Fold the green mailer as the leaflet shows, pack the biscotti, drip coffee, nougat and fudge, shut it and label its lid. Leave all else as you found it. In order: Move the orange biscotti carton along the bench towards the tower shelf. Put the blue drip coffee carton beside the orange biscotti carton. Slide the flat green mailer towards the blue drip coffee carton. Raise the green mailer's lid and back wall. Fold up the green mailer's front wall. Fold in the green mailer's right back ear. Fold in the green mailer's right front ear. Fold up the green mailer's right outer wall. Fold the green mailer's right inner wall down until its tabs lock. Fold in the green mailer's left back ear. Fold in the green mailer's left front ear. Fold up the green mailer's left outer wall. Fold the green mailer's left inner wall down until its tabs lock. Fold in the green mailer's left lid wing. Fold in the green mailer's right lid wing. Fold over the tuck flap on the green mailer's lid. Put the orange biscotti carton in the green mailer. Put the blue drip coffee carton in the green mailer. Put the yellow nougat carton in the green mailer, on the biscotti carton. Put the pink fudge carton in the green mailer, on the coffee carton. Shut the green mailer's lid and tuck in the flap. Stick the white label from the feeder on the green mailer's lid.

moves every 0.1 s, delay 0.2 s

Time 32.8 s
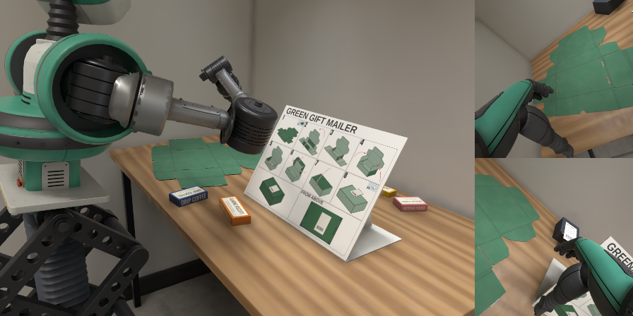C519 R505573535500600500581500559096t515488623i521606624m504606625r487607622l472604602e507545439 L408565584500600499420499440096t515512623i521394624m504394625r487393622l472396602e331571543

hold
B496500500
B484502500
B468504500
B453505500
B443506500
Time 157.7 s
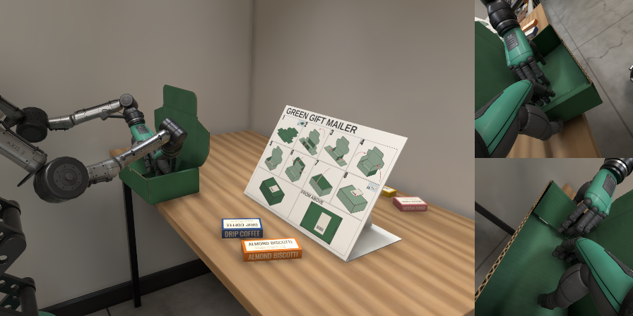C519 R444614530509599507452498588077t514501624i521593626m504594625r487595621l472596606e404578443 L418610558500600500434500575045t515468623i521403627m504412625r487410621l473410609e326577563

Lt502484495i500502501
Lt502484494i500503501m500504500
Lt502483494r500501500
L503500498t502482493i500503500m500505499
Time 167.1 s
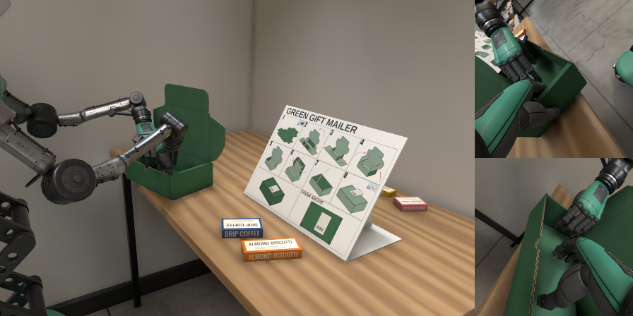C519 R445609535509599509454496589080t515500624i521595626m504594625r487595621l472596606e407579444 L420611567500600500451500587004t517447623i521425625m504431625r488432621l473414609e331575568

R502502512499502500500e507492506 L503499521501509501500
R501503513e506493507 L503499521500509500500
R502502513499502500500e505492508 L502499521500509500500
R502502513499502500500e505492509 L502500521500509500500
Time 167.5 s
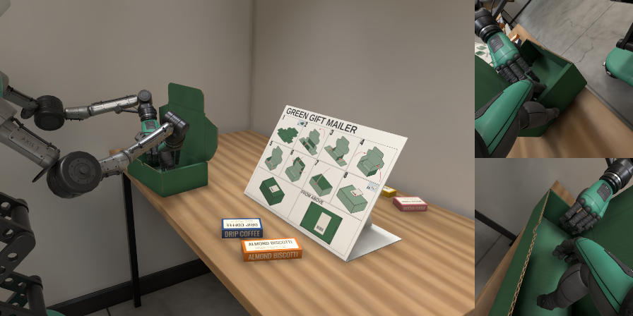C519 R446610539509599507456497590080t515500624i521595626m504594625r487595621l472596606e409577447 L420611574500600500461500592004t516447623i521425625m504431625r488433621l473414609e337569570

R502501511e504492508 L502499519501508501500
R501502507e503495504 L501499512501505501500
hold
L500500500500501500500
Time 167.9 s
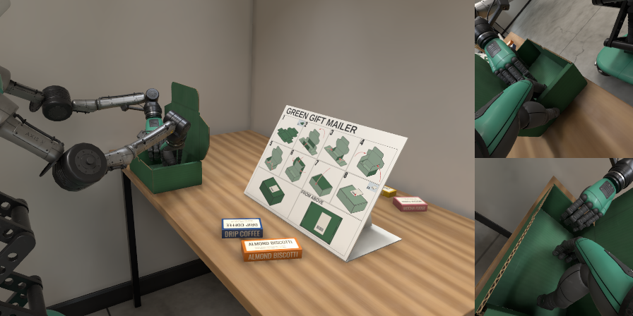C519 R446611544509599506459498591080t515500624i521595626m504594625r487595621l472596606e412573451 L421611583500600500473500596004t516447623i521425625m504431625r488433621l473414609e344560571

hold
L500500500
hold
hold
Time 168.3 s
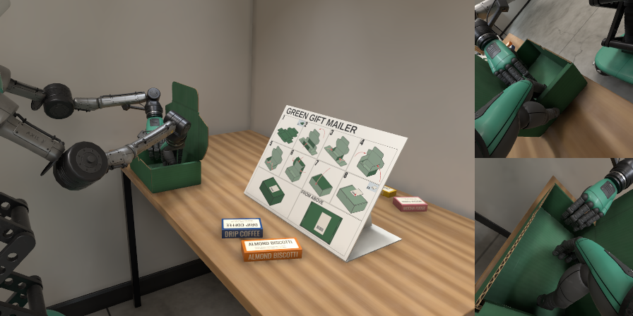C519 R446611545509599506459498591080t515500624i521595626m504594625r487595621l472596606e412573451 L421610584500600500475500597004t516447623i521425625m504431625r488433621l473414609e346558571

hold
L498498499
Lt494486493m501509497r500499500
hold
hold
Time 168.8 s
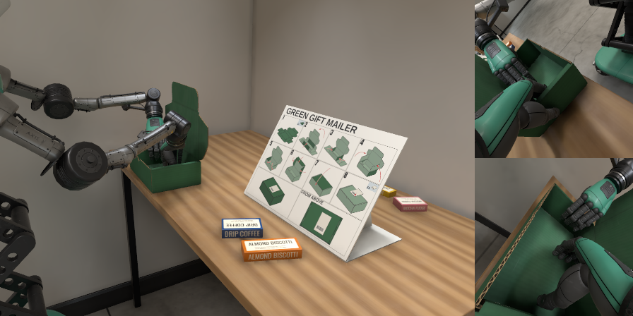C519 R446611545509599506459498591080t515500624i521595626m504594625r487595621l472596606e412573451 L421610584500600500475500597004t516447623i521425625m504431625r488433621l473414609e346559572

B501499500
B506494500
L500499499 B515486500
B524478500
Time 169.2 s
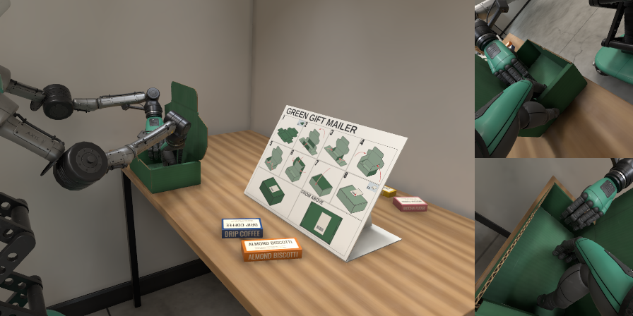C519 R446611545509599506459498591080t515500624i521595626m504594625r487595621l472596606e412573451 L421610584500600500475500597004t516447623i521425625m504431625r488432621l473414609e345559572

B528474500
B527475500
Lt496485492i500503500r500501500 B522480500
B513488500
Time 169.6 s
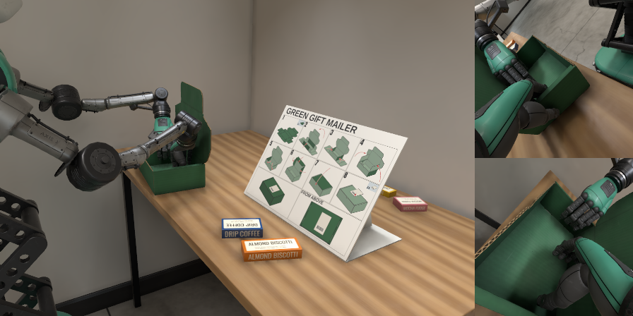C519 R457611543509599506459498591080t515500624i521595626m504594625r487595621l472596606e423573449 L432610581500600500475500597004t515448623i521426624m504430625r488432621l473414609e356559570

hold
hold
hold
hold
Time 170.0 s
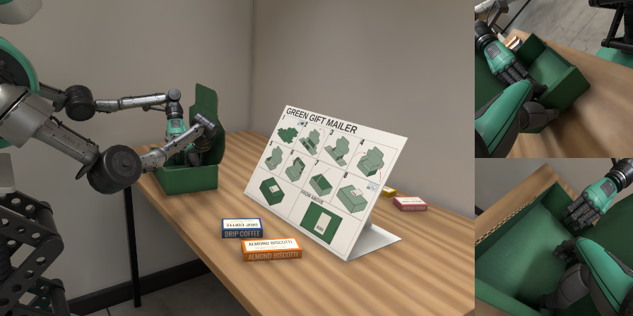C519 R466612541508599506459498591080t515500624i521595626m504594625r487595621l472596606e431573447 L441610580499600500475500597004t515448623i521426625m504430625r488431621l473414609e365559568

hold
R496503498500504500500 Lt498489495i500502500m501507498
R489504497500507500500 Lt499496499i500501500m500503500
R486505497500509500500 Lt500501500i500499500m500499500r500499500
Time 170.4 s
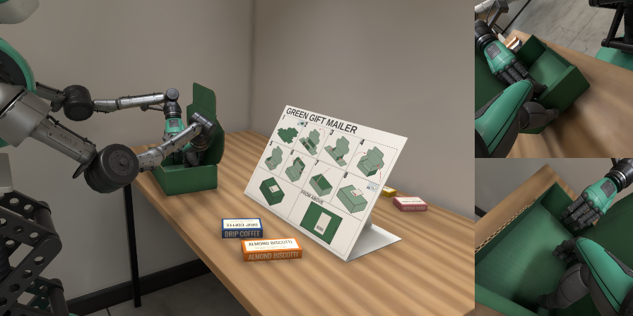C519 R465611541509599506459498591080t515500624i521595626m504594625r487595621l472596606e431573447 L440610580500600500475500597004t515447623i521426625m504430625r488432621l473414609e364559568

R487506497500509500500 Li500498500m500499500r500498500l500498500
R492512498500506500500 Lt499501499i500498500m500498500r500497500l500499500
R497516499 Lt499502499i500497500m500498500r500497500l500498500
R499516499 L501500499t499508498i500494500m500495499r500494500l500495499
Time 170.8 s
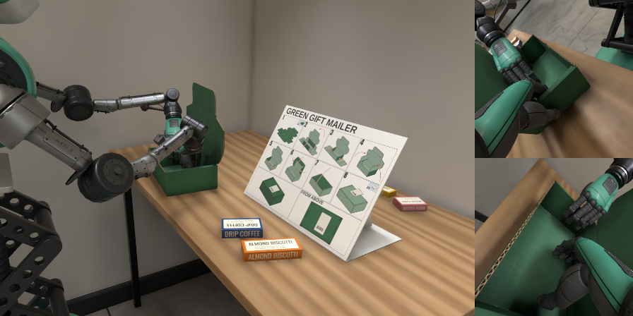C519 R461613540509599505469498595080t515500624i521595626m504594625r487595621l472596606e428577443 L440610580500600500475500597008t515449623i521425625m504428626r488431621l473414609e364559568

L502501498t500523499i500489501m500490500r500489500l500490497
Rt501501501 L502501498t500529501i500489501m500490500r500490500l500491497
R501516498i501501500 L502501498i500494500m500495500r500495500l500496498
Rt502502501 L502501499t500511502i500500499m500501500r500500501
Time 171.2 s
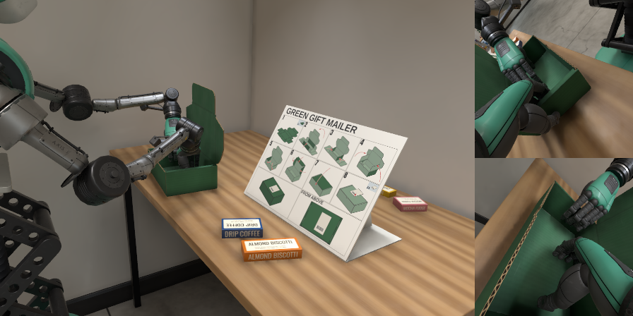C519 R460614540510599506471497596080t514498624i520593626m504594625r487595621l472596606e427578442 L440610579500600500475500597023t514458622i521418625m504423625r488424621l472407608e364559568

Ri502502500 L503499499i500503499m500503500r500503500l500502501
Rt502503501i502503500 L502491499i500504500m500504500r500504500l500504502
L502480500i500504500m500504500r500504500
Rt502503500 L501467501i500504500m500504500r500504500l500504502
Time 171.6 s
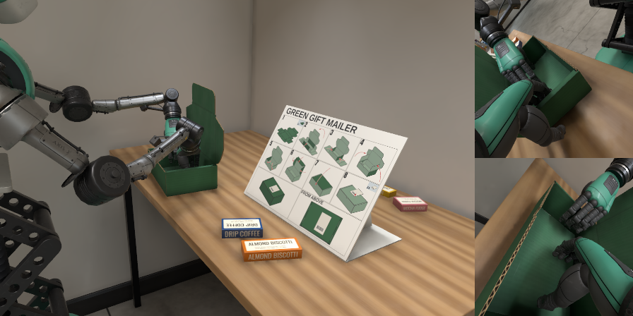C519 R460614541510599506471497596080t514498624i520593626m504594625r487595621l472596606e427578443 L440610578500600500475500597049t514480624i521413625m504419625r488419622l473404606e364560568

Rt502503500 L500459501499498501500i500504500m500504500l500503501
Ri502503499 L497462505498490502500i500504500l500504501
L494471510496480503500i500505500l500504501
Rt503503501 L493481515494472505500i500505500l500503500
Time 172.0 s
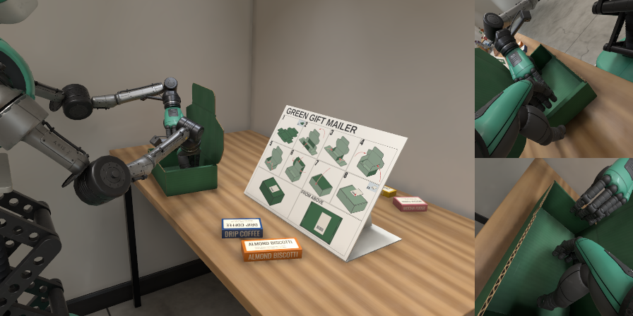C519 R460614540510599506471497596080t514498624i521593626m504594625r487595621l472596606e427578443 L440597578500600500474500597044t515480624i521418625m504424625r488424622l473409609e363558570

Ri501503500 L493488517494469505500i500505500l500503500
L492492517494468505500l500503500
L492492516494468505500l500504500
Rt503504501 L492492517493467505500l500504500
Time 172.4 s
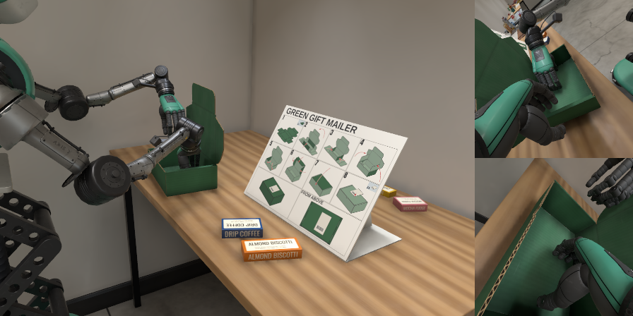C519 R460614540510599506471498596080t515498624i521594625m504594625r487595621l472596606e427578443 L436588582496600493443503582040t515480624i521424625m504425625r488425622l473414609e357561573

Ri501503500 L493492517493467505500l500505500
L495493517493468505500l500505500
L498494517494468505500l500504500
L502496518493468504500
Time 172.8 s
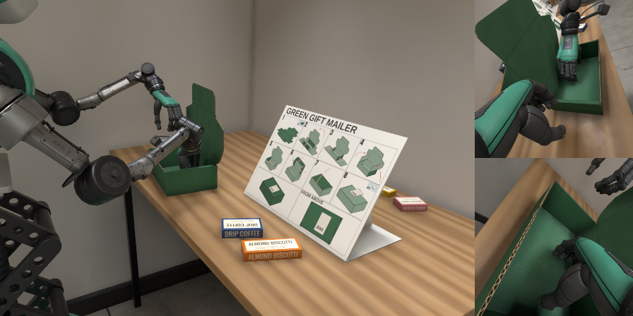C519 R460614540510599506471498596080t515499624i521594625m504594625r487595621l472596606e427578443 L433585588495598483415504553039t515480624i521426625m504425625r488425621l473418609e347566575

L508498519493467503500
L517501520492468501500
L526503521492468500500
L532506520491468499500
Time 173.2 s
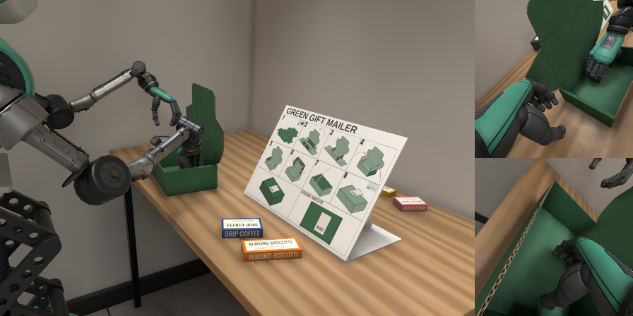C519 R460614540510599506471498596080t515499625i521594625m504594625r487595621l472596606e427578443 L432582595500596471400501504039t515480624i521426625m504425625r488425621l473423609e342569575

L533506514492469498500
Ri501504500 L528506497495479498500
Rt503504500 L520505480498489499500
L507504474
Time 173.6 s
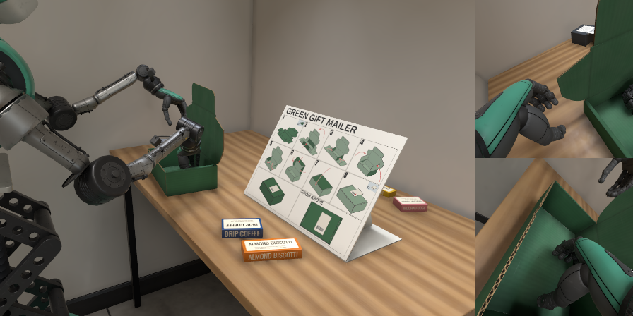C519 R460614540510599506471497596080t515499625i521594625m504594625r487595621l472596606e427578443 L443583602516592463408500460039t515480624i521426625m504425625r488425621l473423609e346569572

L494503477
Rt503504501 L484503482
L480504484
L481505482
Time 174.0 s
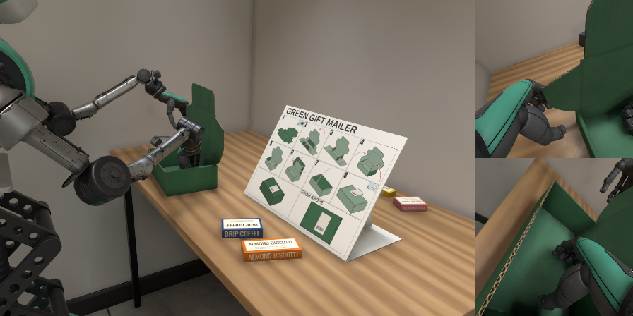C519 R460614540510599506471497596080t515499624i521595626m504594625r487595621l472596606e427578443 L447584593521591464413500451040t515480624i521425625m504425625r488425621l473423609e345574568

L484505479i500503500
L489505476i500504500
L494504474i500505500
L500503472i500506500
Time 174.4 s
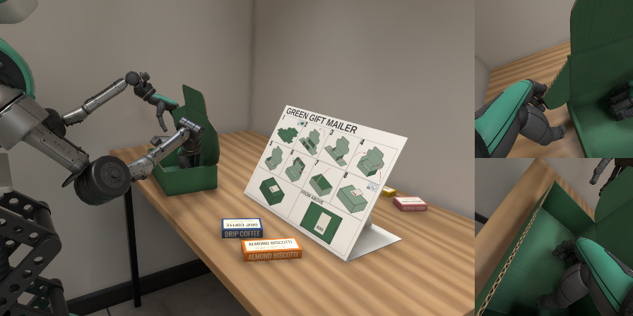C519 R460614540510599506471497596080t515499624i521594626m504594625r487595621l472596606e427578443 L439585586521591464413501451041t515480624i521422625m504425625r488425621l473423609e337579566

L506501473i500507500
Ri501504499 L513500475i500506499
L517498479
L513498487
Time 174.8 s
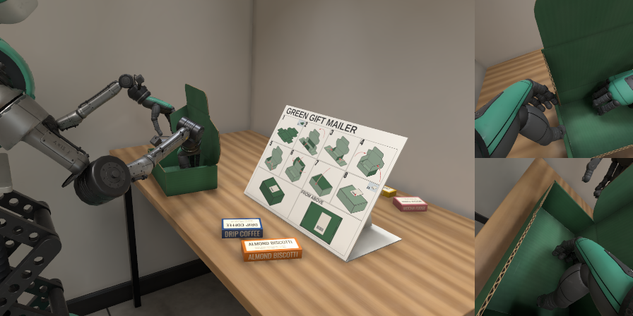C519 R460614540510599506471497596080t515499624i521594626m504594625r487595621l472596606e427578443 L437586577521591464413501451040t515480624i521425626m504425625r488425621l473423609e335583563

L507500496i501499500
Li501498500
Li501497500
L502501501
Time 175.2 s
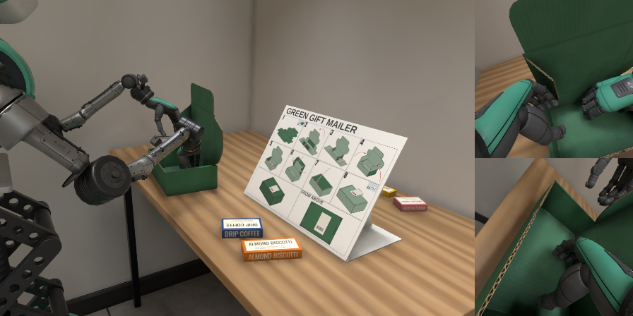C519 R460614540510599506471498596080t515499624i521594625m504594625r487595621l472596606e427578443 L442585569520591464413500451037t515480624i520430625m504425625r488425621l473423609e339583561

R499516499499500501500i500504499 L495500498i501497501
L484499493i501497501
L474497489
R500516498 L470497487
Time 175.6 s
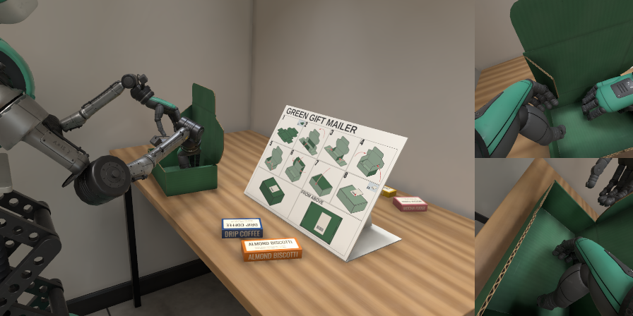C519 R460614540510599505471498596080t515499624i521594625m504594625r487595621l472596606e427578443 L441584569521591463413500452039t515480624i521427625m504425625r488425621l473423609e338583561

R500510498 L477498491503506501500i500499500
R500499498t504505501i501503500 L491501497509517501500i499500500
R500488499 L501502502515525500500
R501477500i500499501 L504502503517528499500
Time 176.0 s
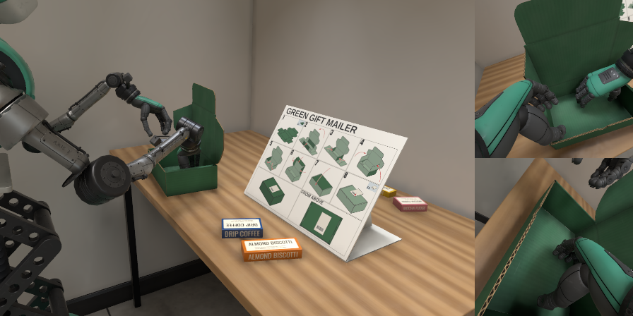C519 R460614540510599505471498596080t514500624i521596625m504595625r487595621l472596606e428578443 L430583564520591464411501453040t515480624i522425626m504425625r488425621l473423609e329585560

R500471500t498497499i500497500 L502502502517529499500
R500470500t497496499i500497500 L501503502517529499500
R500471500i500498500 L502503502517528499500
R501472500 L502503502517528499500
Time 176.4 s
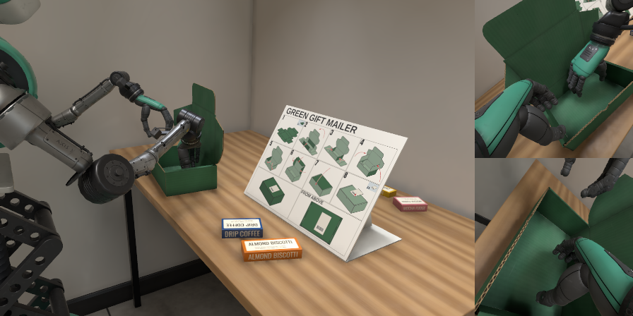C519 R460608540509599505471498596077t518504625i521597625m504594625r487595621l472596606e429576443 L431584565511597478401507485040t515480624i521425626m504425625r488425621l473423609e330580567

R501472500 L502503502517528500500
R500472500 L501503502517528500500
R500478500 L501503502513522499500
R499489500 L500502501506512499500
